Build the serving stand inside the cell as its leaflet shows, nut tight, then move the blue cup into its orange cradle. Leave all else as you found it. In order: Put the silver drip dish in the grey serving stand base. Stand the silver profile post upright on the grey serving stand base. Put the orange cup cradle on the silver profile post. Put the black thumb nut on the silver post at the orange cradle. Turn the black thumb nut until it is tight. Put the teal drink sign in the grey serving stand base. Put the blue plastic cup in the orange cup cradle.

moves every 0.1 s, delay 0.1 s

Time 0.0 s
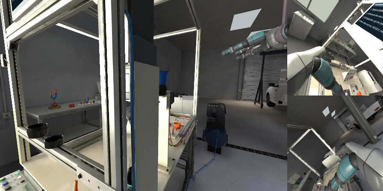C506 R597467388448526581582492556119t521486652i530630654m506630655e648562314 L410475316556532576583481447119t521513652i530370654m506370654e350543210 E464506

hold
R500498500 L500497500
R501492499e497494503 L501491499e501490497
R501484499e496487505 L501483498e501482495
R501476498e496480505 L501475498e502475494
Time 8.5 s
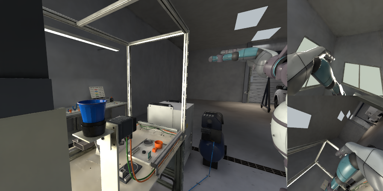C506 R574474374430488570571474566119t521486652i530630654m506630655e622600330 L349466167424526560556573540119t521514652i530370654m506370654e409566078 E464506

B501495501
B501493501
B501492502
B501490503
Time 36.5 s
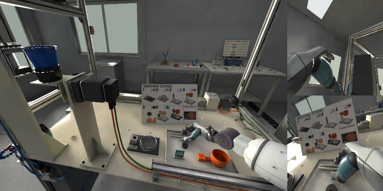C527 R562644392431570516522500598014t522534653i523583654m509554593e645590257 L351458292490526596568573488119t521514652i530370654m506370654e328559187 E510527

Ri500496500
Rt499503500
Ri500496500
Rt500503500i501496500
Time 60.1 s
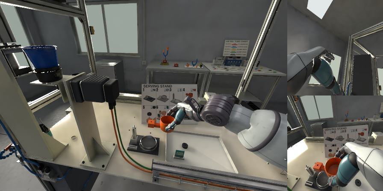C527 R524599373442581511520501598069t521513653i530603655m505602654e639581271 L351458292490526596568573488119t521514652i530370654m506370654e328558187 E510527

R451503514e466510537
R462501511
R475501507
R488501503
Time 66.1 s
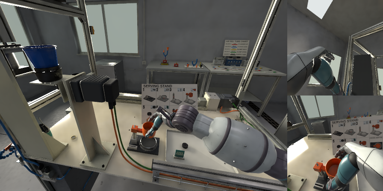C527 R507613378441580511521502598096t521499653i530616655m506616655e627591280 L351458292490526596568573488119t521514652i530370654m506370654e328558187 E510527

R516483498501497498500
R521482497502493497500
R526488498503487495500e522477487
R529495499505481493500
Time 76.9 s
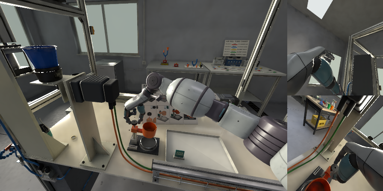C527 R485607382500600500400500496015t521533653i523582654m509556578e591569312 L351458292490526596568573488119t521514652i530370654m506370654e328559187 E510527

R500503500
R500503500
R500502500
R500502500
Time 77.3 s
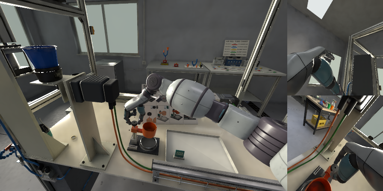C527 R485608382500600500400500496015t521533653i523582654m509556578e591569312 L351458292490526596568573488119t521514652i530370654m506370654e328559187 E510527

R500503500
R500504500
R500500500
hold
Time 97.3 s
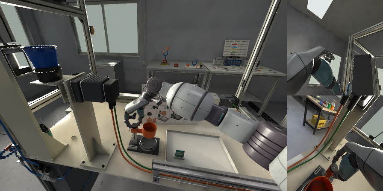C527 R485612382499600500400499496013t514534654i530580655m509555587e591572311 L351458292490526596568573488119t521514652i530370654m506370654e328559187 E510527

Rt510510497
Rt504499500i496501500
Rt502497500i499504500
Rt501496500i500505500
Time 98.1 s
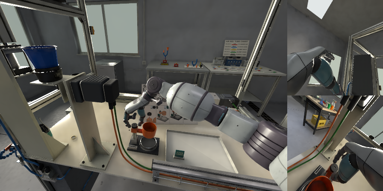C527 R485612382499600500400499496018t509531654i536583655m509555587e591572311 L351458292490526596568573488119t521514652i530370654m506370654e328559187 E510527

Rt492510500i508491500
Rt501510500i499491499
Rt508512499i494489497
Rt509511499i494490497
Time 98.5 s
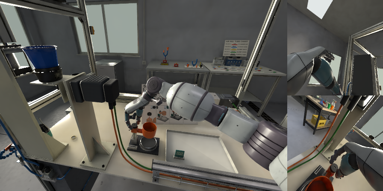C527 R485612382499600500400499496002t502542654i542573654m509555587e591572311 L351458292490526596568573488119t521514652i530370654m506370654e328559187 E510527

Rt510506500i495493498
Rt510504500i494493498
Rt511504499i493494497
Rt512504499i492494497
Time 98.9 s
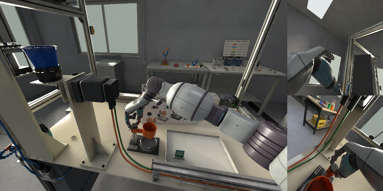C527 R485612382499600500400499496006t506539654i539575655m509555587e591572311 L351458292490526596568573488119t521514652i530370654m506370654e328559187 E510527

Rt513506498i491494497
Rt513507498i491494497
Rt512508497i492492497
Rt511510497i494491497
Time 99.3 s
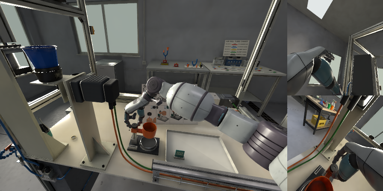C527 R485612382499600500400499496014t516533654i528580655m509555587e591572311 L351458292490526596568573488119t521514652i530370654m506370654e328559187 E510527

Rt509511497
Rt503498500i498503500
Rt501496500i500506500
Rt498496500i502505500
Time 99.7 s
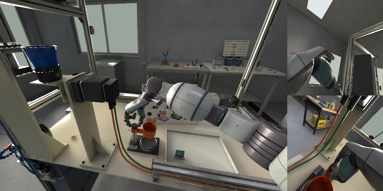C527 R485612382499600500400499496018t521531654i523583654m509555587e591572311 L351458292490526596568573488119t521514652i530370654m506370654e328559187 E510527

Rt491499500i509501500
Rt483504500i515495500
Rt482510500i517491500
Rt488511500i511490500
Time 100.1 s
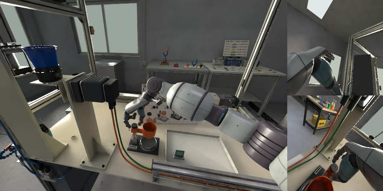C527 R485612382499600500400499496015t505532654i539581655m509555587e591572311 L351458292490526596568573488119t521514652i530370654m506370654e328559187 E510527

Rt498511499i503491499
Rt506511499i496490498
Rt509510499i493489497
Rt509505500i494492498
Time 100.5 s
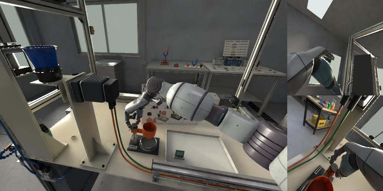C527 R485612382499600500400499496001t503543653i542572654m509555587e591572311 L351458292490526596568573488119t521514652i530370654m506370654e328559187 E510527

Rt510504500i494493498
Rt510504500i493494498
Rt511505499i492494497
Rt512506499i492495497
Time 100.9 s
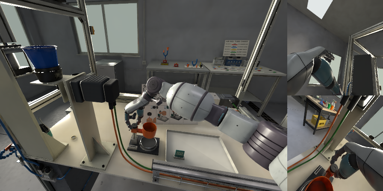C527 R485612382499600500400499496007t507538654i537576655m509555587e591572311 L351458292490526596568573488119t521514652i530370654m506370654e328559187 E510527

Rt513506498i492494497
Rt513508497i492493497
Rt512509497i493492497
Rt510510497
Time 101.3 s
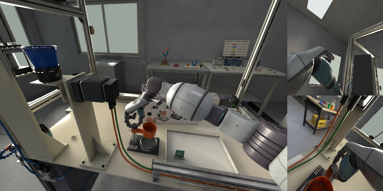C527 R485612382499600500400499496015t518533654i526580655m509555587e591572311 L351458292490526596568573488119t521514652i530370654m506370654e328559187 E510527

Rt504499500i498502500
Rt501496500i499505500
Rt500496500i500505500
Rt494498500i505502500
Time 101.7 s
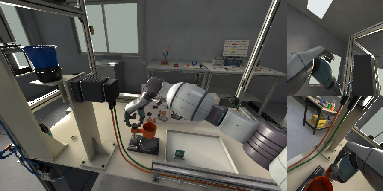C527 R485611382499600500400499496020t521530654i523585654m509555587e591572311 L351458292490526596568573488119t521514652i530370654m506370654e328559187 E510527

Rt487502500i513498500
Rt482508500i518492500
Rt484510500i515490500
Rt493510499i506490499
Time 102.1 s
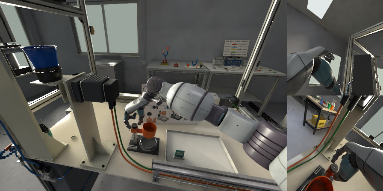C527 R485612382499600500400499496012t502535654i542579655m509555587e591572311 L351458292490526596568573488119t521514652i530370654m506370654e328559187 E510527

Rt503511500i498490499
Rt509511500i493489498
Rt510507500i494492498
Rt510505500i495494498
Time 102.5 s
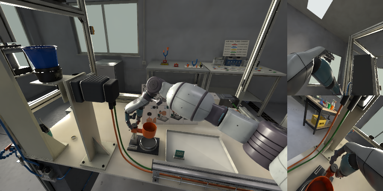C527 R485611382499600500400499496001t503542653i541572655m509555587e591572311 L351458292490526596568573488119t521514652i530370654m506370654e328559187 E510527

Rt510505500i494494497
Rt511505499i493495497
Rt512505499i492495497
Rt513506498i492494497
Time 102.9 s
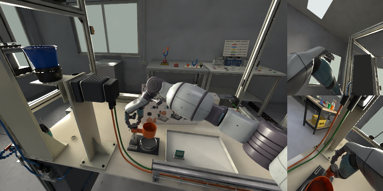C527 R485612382499600500400499496008t508537654i536577655m509555587e591572311 L351458292490526596568573488119t521514652i530370654m506370654e328559187 E510527

Rt513507498i492493497
Rt513508497i493492497
Rt511510497i494491497
Rt505499500i496501500
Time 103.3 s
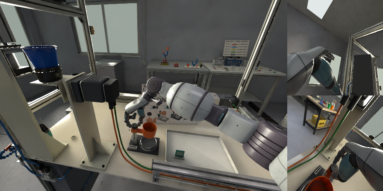C527 R485612382499600500400499496015t519533654i525580654m509555587e591572311 L351458292490526596568573488119t521514652i530370654m506370654e328559187 E510527

Rt502497500i498504500
Rt501496500i500505500
Rt497497500i503503500
Rt490500500i510500500
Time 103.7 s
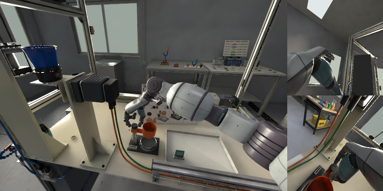C527 R485611382499600500400499496021t520529654i524585655m509555587e591572311 L351458292490526596568573488119t521514652i530370654m506370654e328559187 E510527

R500501500t483506500i516495500
Rt482510500i516491500
Rt489511499i509490499
Rt499511500i501490499
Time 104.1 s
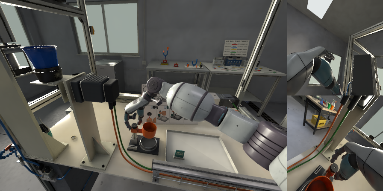C527 R485612382499600500400499496009t500537654i543577655m509555587e591572311 L351458292490526596568573488119t521514652i530370654m506370654e328559187 E510527

Rt507511500i495489498
Rt509511499i493490497
Rt510506500i495493498
Rt510504500i494494498
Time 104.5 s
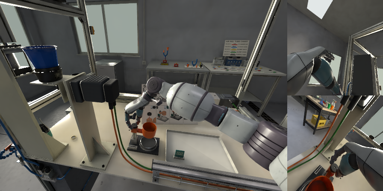C527 R485612382499600500400499496002t503542653i540573654m509555587e591572311 L351458292490526596568573488119t521514652i530370654m506370654e328559187 E510527

Rt511504500i494494498
Rt512505499i493495497
Rt513505498i492495497
Rt513506498i491494497
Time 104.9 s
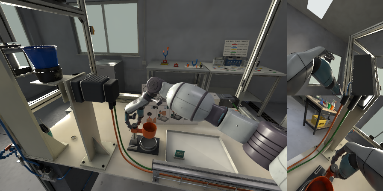C527 R485612382499600500400499496010t510536654i534577655m509555587e591572311 L351458292490526596568573488119t521514652i530370654m506370654e328559187 E510527

Rt513508497i492493497
Rt512509497i494492497
Ri496491497
Rt503499500i497502500
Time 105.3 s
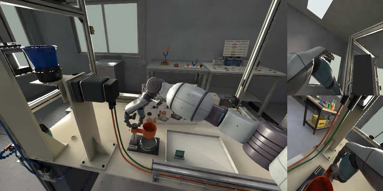C527 R485612382499600500400499496015t520532653i524580654m509555587e591573311 L351458292490526596568573488119t521514652i530370654m506370654e328559187 E510527

Rt501496500i499505500
Rt499496500i501505500
Rt493498500i508502500
Rt485503500i514497500
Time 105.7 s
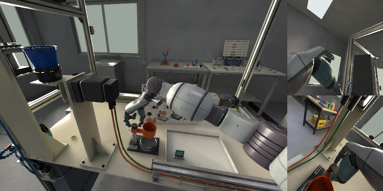C527 R485612382499600500400499496022t519528654i526585654m509555587e591572311 L351458292490526596568573488119t521514652i530370654m506370654e328559187 E510527

Rt481509500i517492500
Rt486511500i513490500
Rt496511499i505490499
Rt505511499i497490498
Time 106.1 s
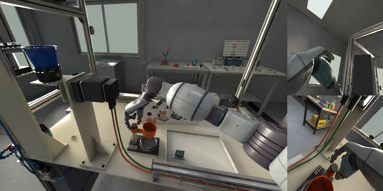C527 R485612382499600500400499496006t500539654i544575654m509555587e591572311 L351458292490526596568573488119t521514652i530370654m506370654e328559187 E510527

Rt509511499i493489497
Rt509505500i494493498
Rt509504500
Rt510504500i494494498
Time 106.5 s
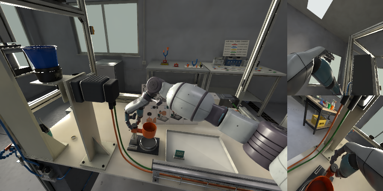C527 R485612382499600500400499496003t504541653i540573654m509555587e591572311 L351458292490526596568573488119t521514652i530370654m506370654e328559187 E510527

Rt511505499i493495497
Rt513505499i492495498
Rt513506498i491494497
Rt514507498i492493497
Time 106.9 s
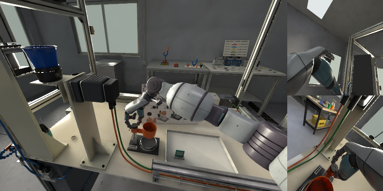C527 R485612382499600500400499496011t511535654i532578655m509555587e591572311 L351458292490526596568573488119t521514652i530370654m506370654e328559187 E510527

Rt513509497i493492497
Ri495491497
Rt504500500i496501500
Rt502497500i499504500
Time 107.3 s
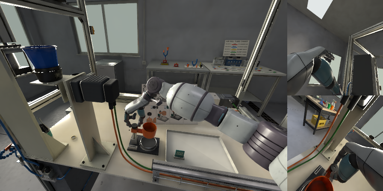C527 R485612382499600500400499496016t520532654i523581654m509555587e591573311 L351458292490526596568573488119t521514652i530370654m506370654e328559187 E510527

Rt501496500i500505500
Rt496497500i504503500
Rt488501500i512499500
Rt482507500i517493500
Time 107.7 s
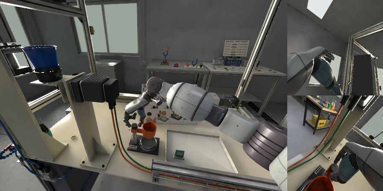C527 R485612382499600500400499496021t516528654i529585655m509555587e591572311 L351458292490526596568573488119t521514652i530370654m506370654e328559187 E510527

Rt483511500i516490500
Rt492511499i508491499
Rt501511499i499491499
Rt508511499i494489498
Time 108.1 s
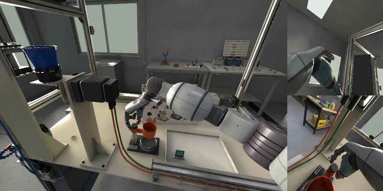C527 R485612382499600500400499496003t501541653i543574654m509555587e591572311 L351458292490526596568573488119t521514652i530370654m506370654e328559187 E510527

Rt509509500i494490498
Rt510505500i495493498
Rt510504500i494494498
Rt511504499i493495497
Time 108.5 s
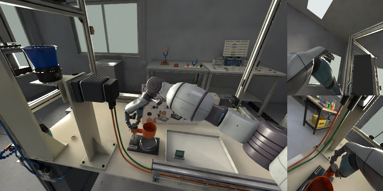C527 R485612382499600500400499496003t505541653i540573655m509555587e591572311 L351458292490526596568573488119t521514652i530370654m506370654e328559187 E510527

Rt512504499i492495497
Rt513505499i492495497
Rt514506498i492494497
Rt513508497i492493497
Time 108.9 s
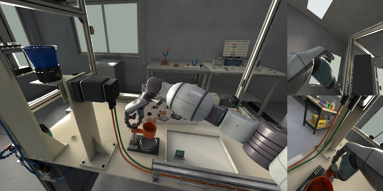C527 R485612382499600500400499496012t513535654i531579655m509555587e591572311 L351458292490526596568573488119t521514652i530370654m506370654e328559187 E510527

Rt512509497i494491497
hold
Rt503498500i498503500
Rt501496500i499505500
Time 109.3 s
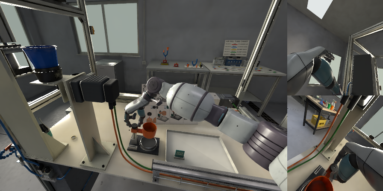C527 R485612382499600500400499496016t521532653i524581654m509555587e591573311 L351458292490526596568573488119t521514652i530370654m506370654e328559187 E510527

Rt499496500i502505500
Rt491499500i508501500
Rt484505500i515496500
Rt482510500i517491500
